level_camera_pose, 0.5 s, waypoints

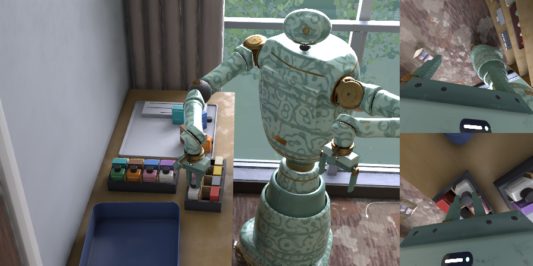R -23 1250 1476, -1 100 1, -87 -1 49, 26. L 456 1135 1361, 0 100 0, -65 0 76, 110. Base. Camera 1352, 0 57 82, 100 0 0
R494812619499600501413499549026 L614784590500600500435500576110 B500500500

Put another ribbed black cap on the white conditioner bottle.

R494813619500600500495500600021
